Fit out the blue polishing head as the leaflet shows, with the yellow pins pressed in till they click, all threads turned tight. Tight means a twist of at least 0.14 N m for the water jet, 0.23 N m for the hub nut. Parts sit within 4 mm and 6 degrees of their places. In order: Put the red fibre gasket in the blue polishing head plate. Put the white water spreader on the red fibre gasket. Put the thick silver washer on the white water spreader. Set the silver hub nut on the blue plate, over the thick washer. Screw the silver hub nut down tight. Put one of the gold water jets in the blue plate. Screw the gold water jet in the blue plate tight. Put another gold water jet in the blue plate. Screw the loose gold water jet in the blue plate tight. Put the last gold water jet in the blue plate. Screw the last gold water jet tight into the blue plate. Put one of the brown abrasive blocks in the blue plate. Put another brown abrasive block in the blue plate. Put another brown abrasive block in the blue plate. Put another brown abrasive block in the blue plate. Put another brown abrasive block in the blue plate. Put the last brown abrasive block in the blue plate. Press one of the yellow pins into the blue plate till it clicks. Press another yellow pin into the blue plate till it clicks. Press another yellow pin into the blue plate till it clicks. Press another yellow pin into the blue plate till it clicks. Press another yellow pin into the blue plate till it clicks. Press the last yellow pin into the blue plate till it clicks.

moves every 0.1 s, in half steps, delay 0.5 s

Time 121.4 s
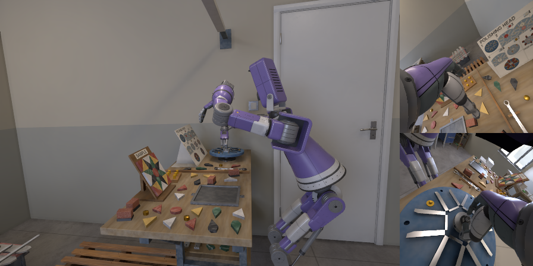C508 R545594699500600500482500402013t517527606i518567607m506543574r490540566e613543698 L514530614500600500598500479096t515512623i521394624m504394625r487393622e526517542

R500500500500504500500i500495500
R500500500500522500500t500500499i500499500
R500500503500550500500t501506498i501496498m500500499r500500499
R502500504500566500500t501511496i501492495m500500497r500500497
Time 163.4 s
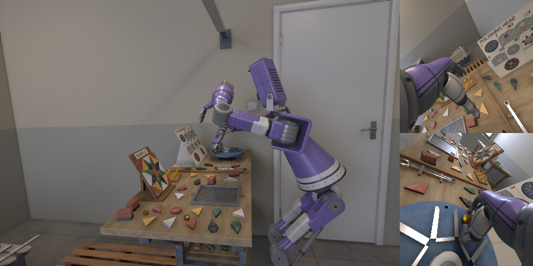C508 R529598681500600500453500412018t517524607i517570607m507544574r490540566e607549697 L514530614500600500598500479096t515512623i521394624m504394625r487393622e526517542

R502500501503480500500
R502502501
hold
hold
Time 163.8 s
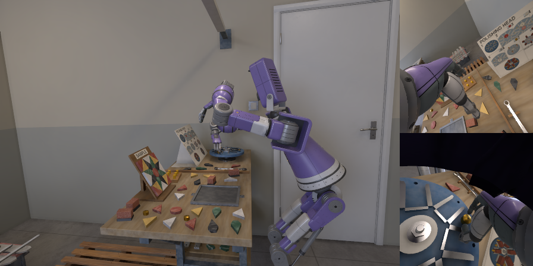C508 R529598681499600499526499404018t517524607i517570607m507544574r490540566e588552691 L514530614500600500598500479096t515512623i521394624m504394625r487393622e526517542

Rt500501500i500499500
R502500501500502500500t501505500i501495501
hold
R500500500500502500500i501495500
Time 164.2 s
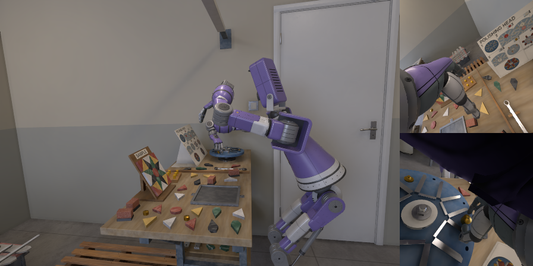C508 R529598681500600499541500409018t517524607i517570607m507544574r490540566e586551690 L514530614500600500598500479096t515512623i521394624m504394625r487393622e526517542

Rt500497500i501494500
R500500500500510500500t500498499i500499499
R499500502500544500500t500503498i500496497m500500499r500500499
R498500503500580500500t500509497i501492495m500500497r500500497
R499500504500600500500t501511496i502490495
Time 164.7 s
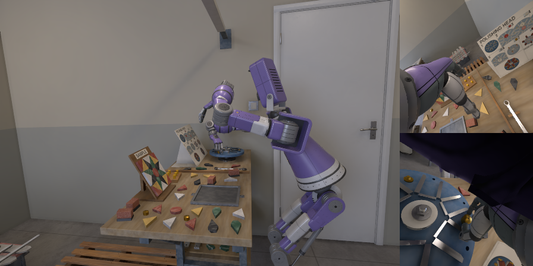C508 R529598681500600499540500409012t517527607i518566608m507544574r490540566e586551690 L514530614500600500598500479096t515512623i521394624m504394625r487393622e526517542

R500500503500606500500t501509497m500500497r500500497
R500500503500606500500t502510496i502488495m500500497r500500497e602474523
R502500501499608502500m500500497r500500497
R502500501499604502500m500500497r500500497
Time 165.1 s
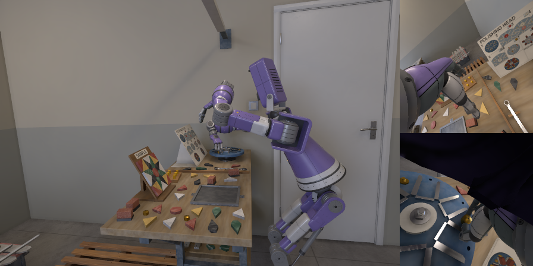C508 R529598681500600500521500402011t517527606i518563607m507544573r490540566e593552693 L514530613500600500598500479096t515512623i521394624m504394625r487393622e526517542

R502500501499604502500m500500497r500501497
R502500501499598502500
R503500500499590502500i502488495m500500497r500501498
R501500498499588502500
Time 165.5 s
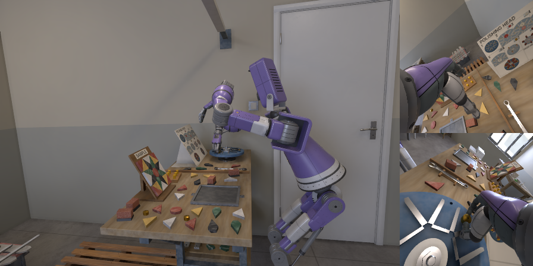C508 R529598682501600501449501414010t517529606i518563607m507544569r490540561e613547698 L514530614500600500598500479096t515512623i521394624m504394625r487393622e526517542

R501500498500586500500
R501500498500590500500m500501499r500501499
R501502498500594500500
R501502498502600501500
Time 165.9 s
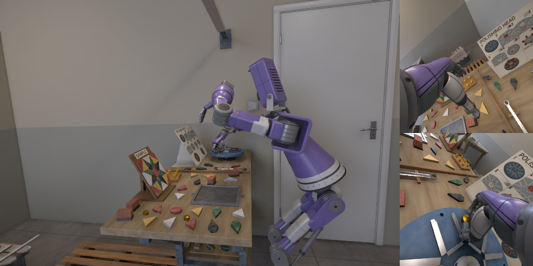C508 R529598682500600500405501469010t517529606i518563608m507544565r490541558e625542698 L514530614500600500598500479096t515512623i521394624m504394625r487393622e526517542

R501500498502604501500e423530497
R500500497500606500500
R500500497501606498500
R500500497501592498500
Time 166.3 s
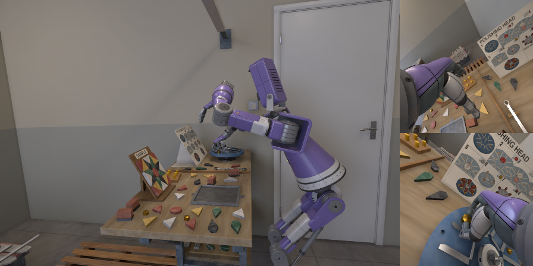C508 R529598682501600500405501532010t517529607i518563608m507544563r490542557e623544698 L514530614500600500598500479096t515512623i521394624m504394625r487393622e526517542

R498500499501554498500
R498500499501518498500
hold
hold
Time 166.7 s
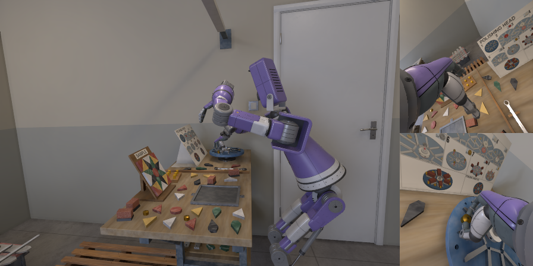C508 R530598682499600499452500588010t517529607i518563608m507545563r490542556e606551697 L514530614500600500598500479096t515512623i521394624m504394625r487393622e526517542

Rt501506497i501492496r500501500
Rt500502499i500498499r500501500
R499500502500498500500t500499500i500501500r500499500
R499500502500490500500t500498500i500501500r500499500
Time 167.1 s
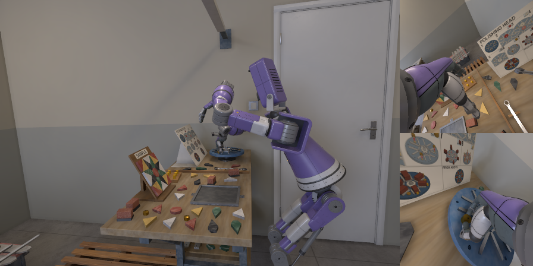C508 R530598682500600500484500599010t517529607i518563608m507545563r490542556e599553695 L514530614500600500598500479096t515512623i521394624m504394625r487393622e526517542

R499502502500456500500t500497500i500501500
R499502502500420500500t500497500i500502500
R500500503500400500500t500495501i500505500m500499503r500499502
R500500500500396500500t500496500i499505500m500499506r500499505
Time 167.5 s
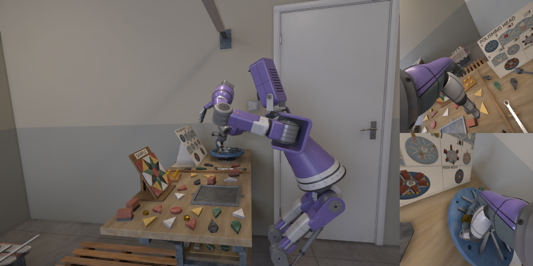C508 R530598681500600500483500599011t516529607i517565608m507545563r490543556e599553695 L514530614500600500598500479096t515512623i521394624m504394625r487393622e526517542

R500500500500394500500t500499499m500500506r500499505
R498500499500394500500t500501499m500500506r500499506
R499498502499402502500m499500505r500499505
R499498502499408502500i500499499
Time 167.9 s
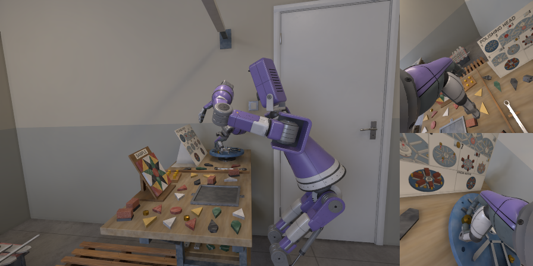C508 R529598682500600500440500580017t517524607i517567608m507544564r490542557e612549697 L514530614500600500598500479096t515512623i521394624m504394625r487393622e526517542

R497498500499414502500m500500502
R497498500499414502500
R497500500499412502500m500500501
R498500499500406500500e450518501
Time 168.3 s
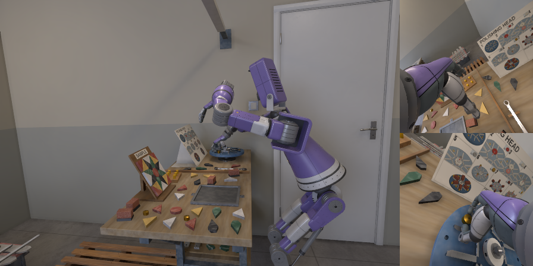C508 R529598682501600501402501518019t517523606i517571608m506544572r490540564e625543698 L514530614500600500598500479096t515512623i521394624m504394625r487393622e526517542

R498500496500400500500
R498498496500396500500
R500502497500394500500
R500500497500392500500e399522480
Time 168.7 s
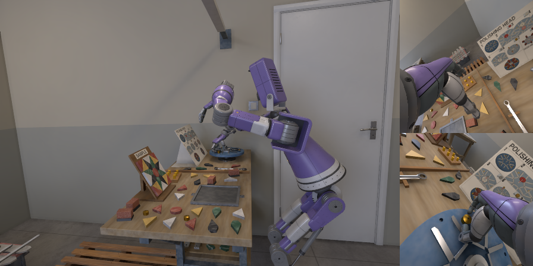C508 R529598682500600501410500456018t517524606i517570607m506544574r490540566e623544698 L514530614500600500598500479096t515512623i521394624m504394625r487393622e526517542

R500500497501396498500
R501500498501396498500
R501502498501410498500
R501500498503444500500
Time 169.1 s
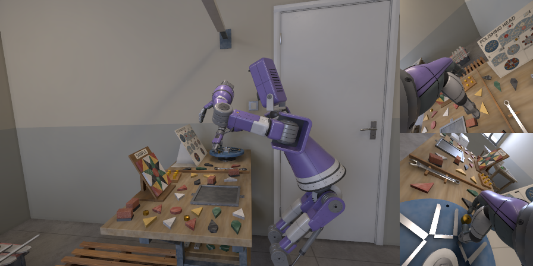C508 R529598681499600500463500407018t517524606i517570607m506544574r490540566e607550697 L514530614500600500598500479096t515512623i521394624m504394625r487393622e526517542

hold
hold
R500502503501500498500
hold
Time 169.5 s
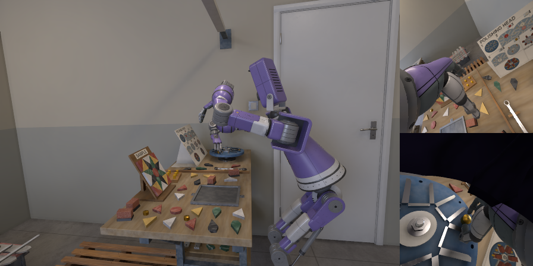C508 R529598681500600498533499406018t517524606i517570607m506544574r490540566e588552691 L514530614500600500598500479096t515512623i521394624m504394625r487393622e526517542

R500500500
Rt501504500i501497500
R500500500t501505500i501495500
R500500500500502500500
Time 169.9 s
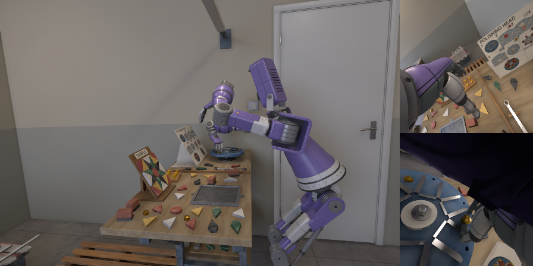C508 R529598681500600500541500409018t517524606i517570607m506544574r490540566e586552690 L514530614500600500598500479096t515512623i521394624m504394625r487393622e526517542

Rt500498500i500496500
R500500500500502500500i500496501e503492502
R500500500500502500500i500498500
R499500502500514500500t500503499i500498499m500500499
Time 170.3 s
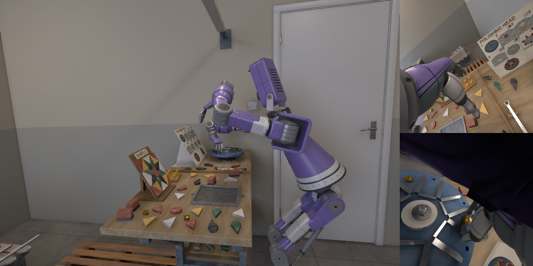C508 R529598681500600500541500409014t517526606i518567607m506544574r490540566e586552690 L514530614500600500598500479096t515512623i521394624m504394625r487393622e526517542

R499502502500552500500t500508497i501494496m500500497r500501498
R499502502500586500500t501512496i502490495r500500497
R500500503500602500500m500500497r500500497
R500500503499606502500t502511496i502489495m500500497r500500497
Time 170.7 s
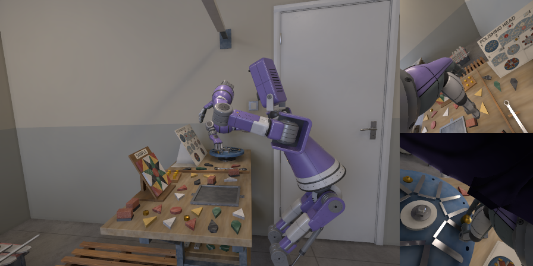C508 R529598681500600500540500408014t517525606i518564608m506544574r490540566e586551690 L514530613500600500598500479096t515512623i521394624m504394625r487393622e526517542

R502500501499604502500m500500497r500500497
R502500501500602500500m500500497r500500497
R502500501500604500500m500500497r500501497
R502500501499602502500
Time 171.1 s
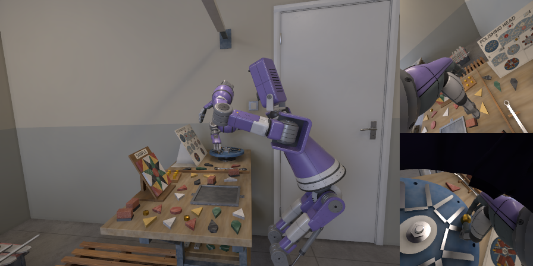C508 R528598681500600501489501401010t516528606i518563607m506544571r490540563e599551695 L514530614500600500598500479096t515512623i521394624m504394625r487393622e526517542

R503500500499596502500m500500497r500501498
R501500498499590502500
R501500498499588502500
R501500498499586502500m500501498r500501499
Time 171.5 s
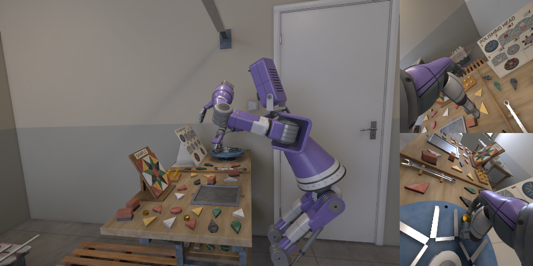C508 R529598682501600501425501434010t517529606i518564608m506544567r490541559e618546698 L514530614500600500598500479096t515512623i521394624m504394625r487393622e526517542

R501500498500590500500
R501500498503598500500e459518503
R500500497502604501500
R500500497502606501500
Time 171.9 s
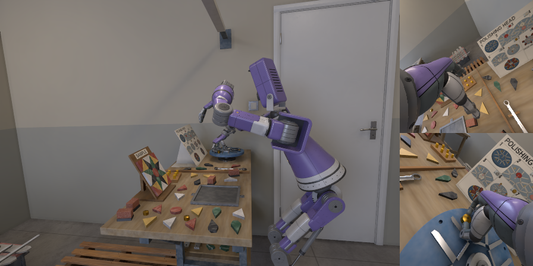C508 R529598682501600500400501495010t517529606i518564608m506544564r490542557e626542698 L514530614500600500598500479096t515512623i521394624m504394625r487393622e526517542

R500500497500604500500e406536490
R498500499501604498500
R498500499501586498500
R498500499503546500500
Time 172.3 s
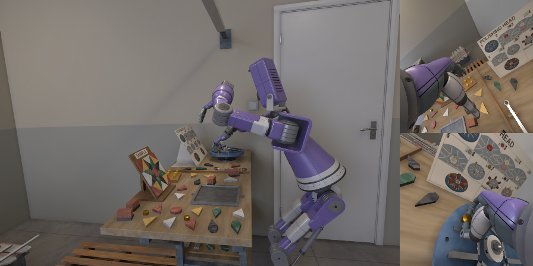C508 R530598682500600500420500560010t516529606i518564608m506545562r490542556e619545698 L514530614500600500598500479096t515512623i521394624m504394625r487393622e526517542

hold
R499500502501502498500
hold
Rt502506497i501493497
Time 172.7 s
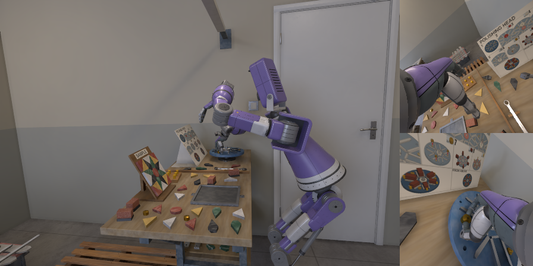C508 R530598682500600499477501597010t516529606i518564608m506545562r490542556e601552695 L514530613500600500598500479096t515512623i521394624m504394625r487393622e526517542

Rt500501500i500499500
R497500500500498500500t500499500i500501500
Rt500498500i500502500
R499500502500480500500t500497500i500502500
